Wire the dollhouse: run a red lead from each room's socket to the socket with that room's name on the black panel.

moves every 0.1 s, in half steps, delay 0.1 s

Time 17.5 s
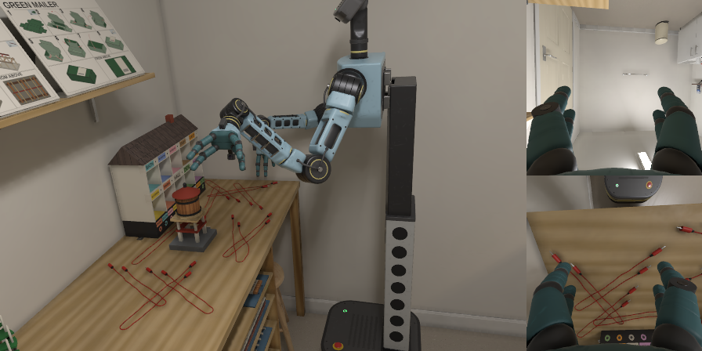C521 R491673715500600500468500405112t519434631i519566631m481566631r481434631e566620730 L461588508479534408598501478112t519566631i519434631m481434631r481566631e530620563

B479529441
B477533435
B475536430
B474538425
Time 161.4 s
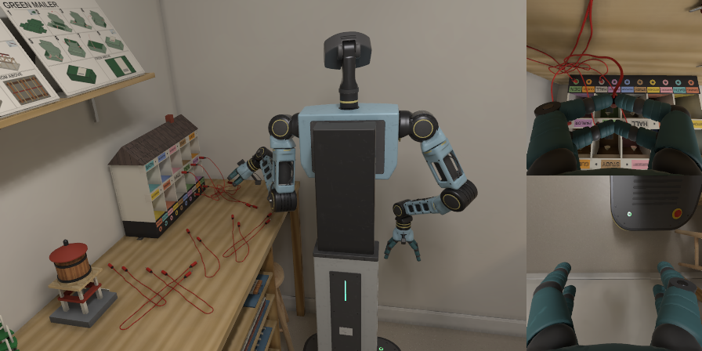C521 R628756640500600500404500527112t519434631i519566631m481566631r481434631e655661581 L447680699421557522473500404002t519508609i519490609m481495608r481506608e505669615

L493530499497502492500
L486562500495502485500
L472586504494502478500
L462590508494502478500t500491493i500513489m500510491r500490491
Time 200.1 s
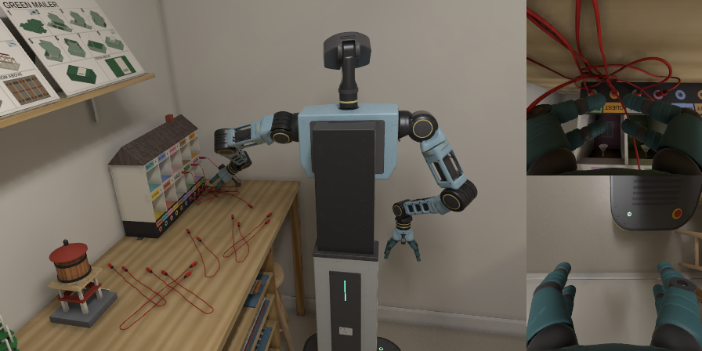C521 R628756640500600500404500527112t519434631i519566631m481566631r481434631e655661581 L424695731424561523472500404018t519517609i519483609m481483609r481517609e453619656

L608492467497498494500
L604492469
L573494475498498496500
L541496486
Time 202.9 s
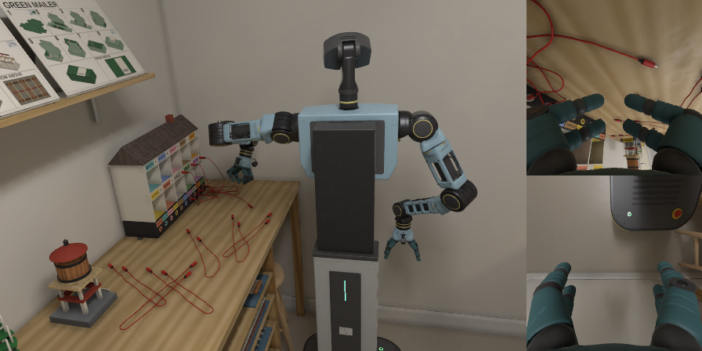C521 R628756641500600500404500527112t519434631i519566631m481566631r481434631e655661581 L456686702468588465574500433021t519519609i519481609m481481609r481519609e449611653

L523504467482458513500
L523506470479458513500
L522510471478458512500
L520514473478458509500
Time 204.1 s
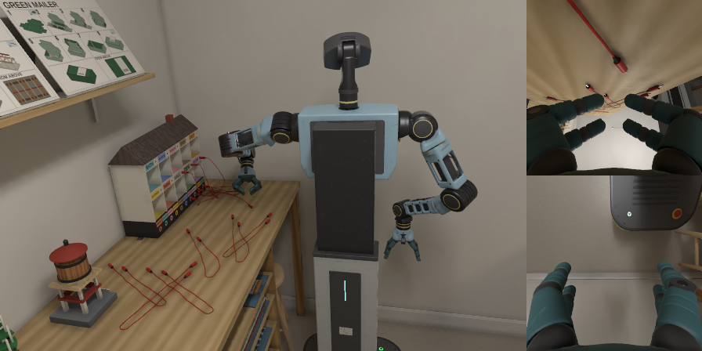C521 R628756641500600500404500527112t519434631i519566631m481566631r481434631e655661581 L466694689496569428600500495021t519519609i519481609m481481609r481519609e457624660

hold
hold
L501498496500500500500
hold
hold
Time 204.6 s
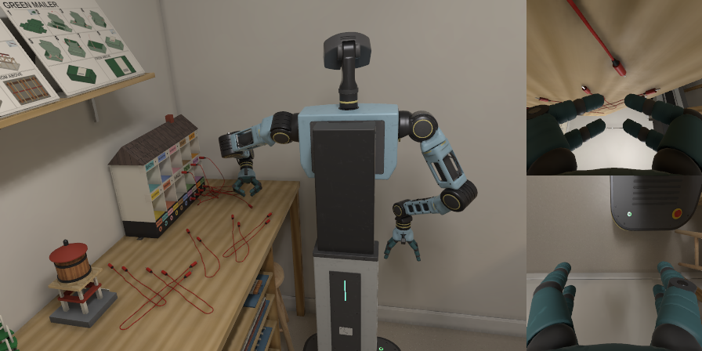C521 R628756641500600500404500527112t519434631i519566631m481566631r481434631e655661581 L466696689499570428600500499021t519519609i519481609m481481609r481519609e457625660

L503526497500496500500t500499499i500501499m500502499r500498499
L504552498500490500500t500497498i500505498m500505497r500495497
L506566497500490500500t500499499i500502499m500502499r500498499
L504558498500492500500t500497499i500505498m500505498r500495498
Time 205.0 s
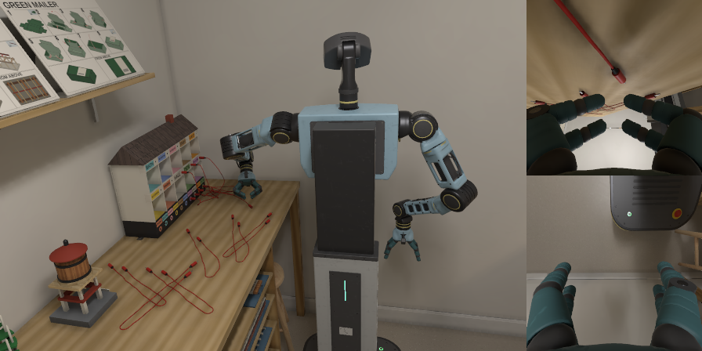C521 R628756641500600500404500527112t519434631i519566631m481566631r481434631e655661581 L467701689502569428600500503018t519517608i519483608m481484608r481516608e459627660

L503542497t500501501i500499501m500499501r500501501
L503526497501496501500t500498500i500503499m500503499r500497499
L503514497501498501500t500500502i500499502m500498502r500502502
Lt500500501
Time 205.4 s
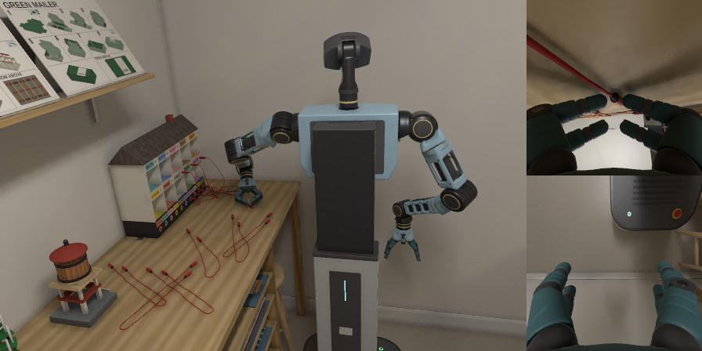C521 R628756641500600500404500527112t519434631i519566631m481566631r481434631e655661581 L467708689504569428600500506015t519516608i519485607m481486607r481515608e463632662

hold
Lt500496501i500504501m500504501r500496501
Lr500495500
Lt500496501m500505500r500495500
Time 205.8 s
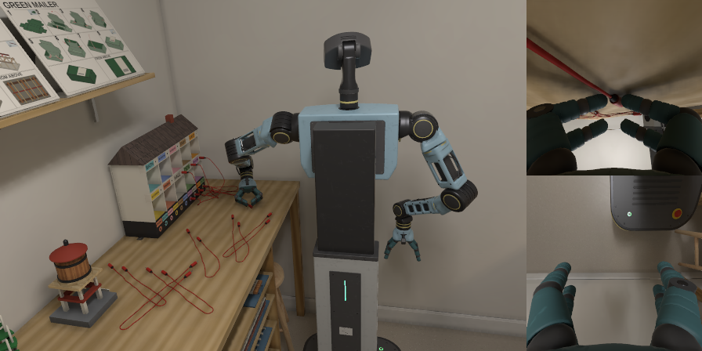C521 R628756640500600500404500527112t519434631i519566631m481566631r481434631e655661581 L467708689504569428600500506012t518514609i519486609m481486609r481515609e463632662

Lt500495501i500505501m500505500r500495500
Lt500495500i500505500m500505500r500495500
Lt500501500i500499500m500505500r500495500
Lt500502500m500505500r500495500
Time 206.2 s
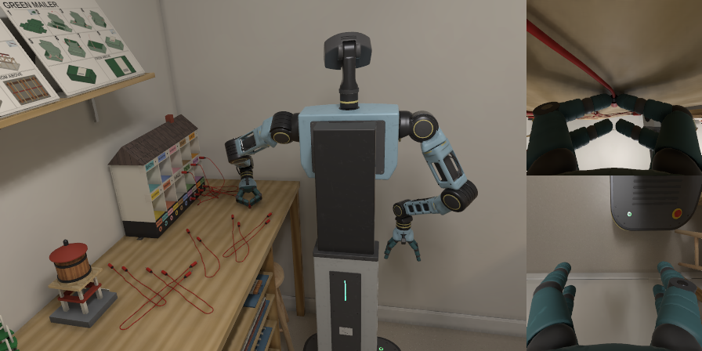C521 R628756640500600500404500527112t519434631i519566631m481566631r481434631e655661581 L467708689504570428600500506003t518509609i519490609m481491609r481509609e463632662

Lt500498499i500502499m500502498r500498498
L500500497t500496499i500505498m500503497r500497497
L500492497m500503496r500497496
L500484497i500505498
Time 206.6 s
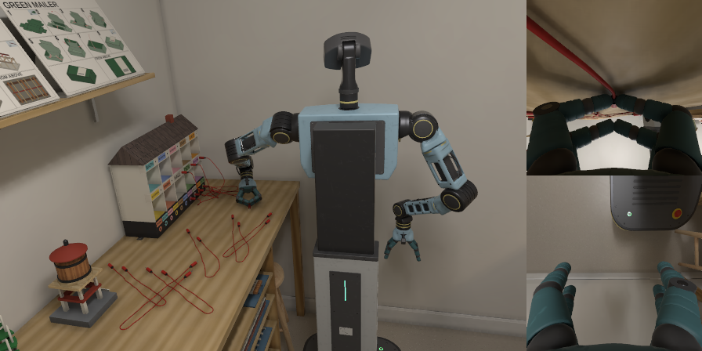C521 R628756641500600500404500527112t519434631i519566631m481566631r481434631e655662581 L467708689504570428600500506002t518509608i519490608m481494608r481506608e463632662

L500470497t500496498i500506497m500504497r500496497
L500458497m500503498r500497498
L503450497t500497498i500505497m500502499
L501450499e481470496
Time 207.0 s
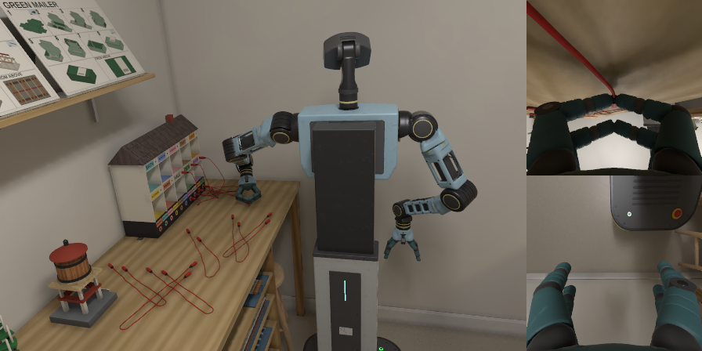C521 R628756641500600500404500527112t519434631i519566631m481566631r481434631e655661581 L467703689504569428600500506002t518509609i519490609m481494608r481506608e461630661

L501464499
hold
hold
hold
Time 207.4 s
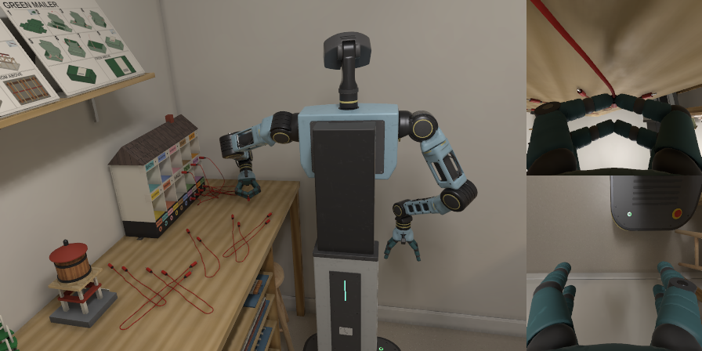C521 R628756641500600500404500527112t519434631i519566631m481566631r481434631e655661581 L467698689504569428600500506002t519509609i519490609m481494608r481506608e458626660

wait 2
Le500484511
Le500472517
Le501464520
Le502466521
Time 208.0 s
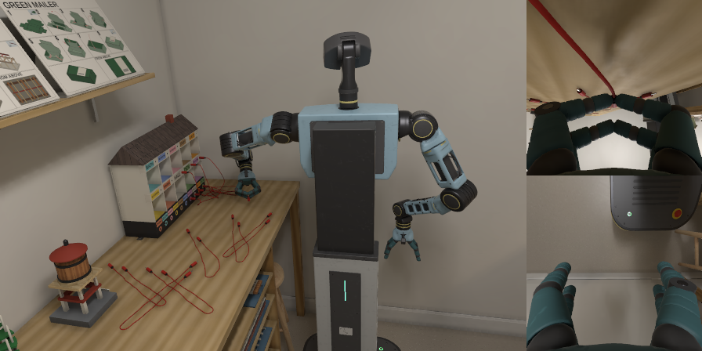C521 R628756641500600500404500527112t519434631i519566631m481566631r481434631e655661581 L467698689504569428600500506002t519509609i519490609m481494608r481506608e458624661

Le503468523
Le505468521
Le506470520
Le508470521
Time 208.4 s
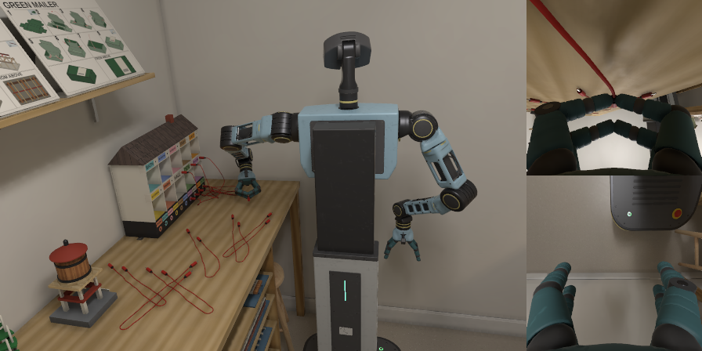C521 R628756641500600500404500527112t519434631i519566631m481566631r481434631e655661581 L467698689504569428600500506002t519509609i519490609m481494608r481506608e458618665

Le509470520
Le512470522
L500498497500500500500e515472525
Le515474522
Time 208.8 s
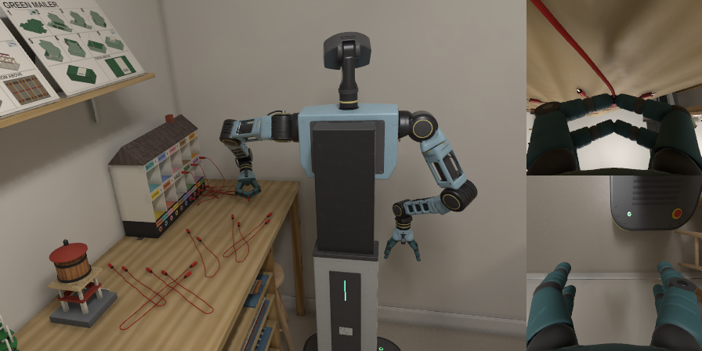C521 R628756641500600500404500527112t519434631i519566631m481566631r481434631e655661581 L467698689504569428600500506002t519509609i519490609m481494608r481506608e460613668

hold
hold
hold
hold
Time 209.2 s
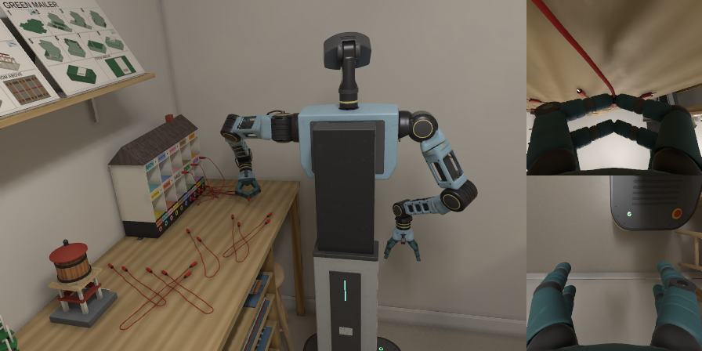C521 R628756641500600500404500527112t519434631i519566631m481566631r481434631e655661581 L467698689504569428600500506002t519509609i519490609m481494608r481506608e461610671

L497486500500508500500
L492472506503518500500t500495497i500508495m500505497r500495497e490494490
L483454515506532500500t500493495i500511492m500508494r500492494
L478440520511540500500
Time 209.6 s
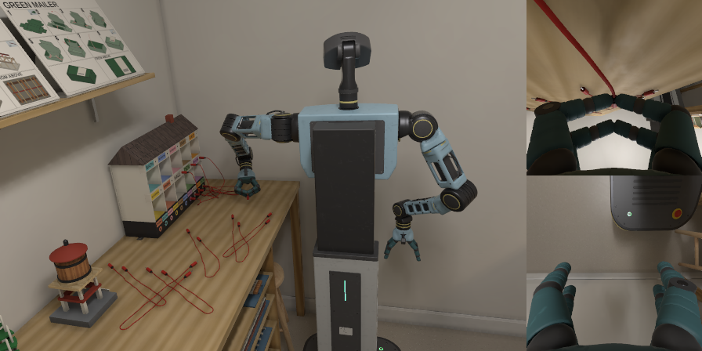C521 R628756641500600500404500527112t519434631i519566631m481566631r481434631e655661581 L466696690500570428600500500002t519509609i519491609m481494608r481506608e461609670

L474432525516544498500m500508494r500492494
L471428528518544498500t500491493i500513489m500510492r500490492
L468426531521544495500t500490492i500515487m500512490r500488490
L468424533522544494500t500489491i500517485m500513488r500487488
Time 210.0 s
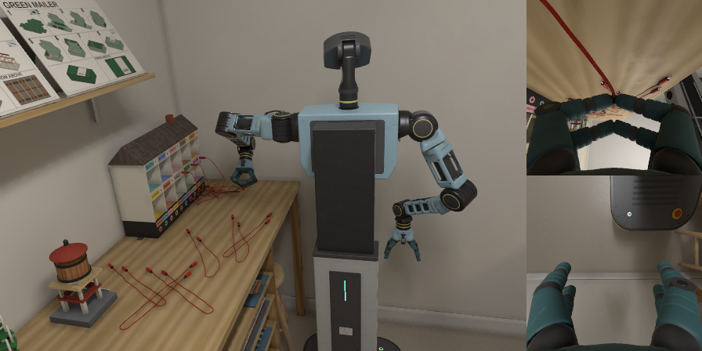C521 R628756641500600500404500527112t519434631i519566631m481566631r481434631e655661581 L461685694484576437597500476002t519509609i519491609m481495607r481505607e456605665

L467424535522544491500t500487489i500519483m500515486r500485486
L466422536522542491500t500486488i500520480m500516484r500484484
L464420538521542489500t500486487i500521479m500517483r500483483
L464418541519542488500
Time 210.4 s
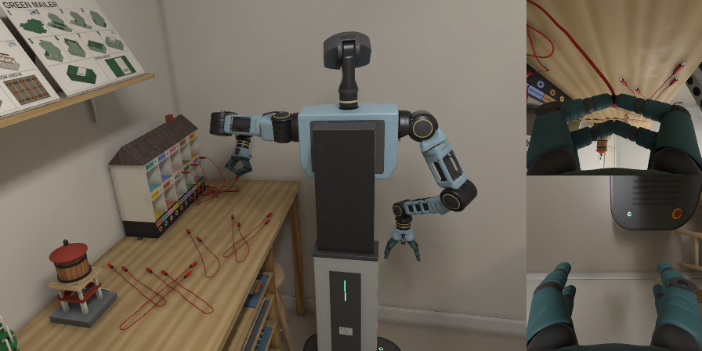C521 R628756641500600500404500527112t519434631i519566631m481566631r481434631e655661581 L455673701475585453588500453002t519508609i519491609m481495607r481505607e451602658

L463414545517544488500
L462412549514546491500
L459408552510548493500
L458408554506548497500
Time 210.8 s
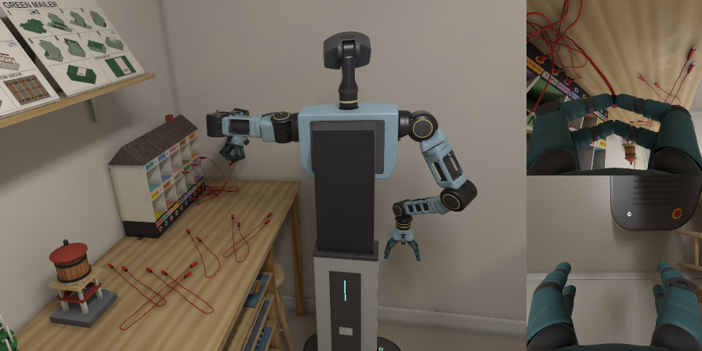C521 R628756641500600500404500527112t519434631i519566631m481566631r481434631e655661581 L449659709471590468573500432002t519509609i519491609m481495607r481505607e448600653

L458408554500550500500
L458410554496548507500
L459414552493548513500
L461418553492546517500e524472536
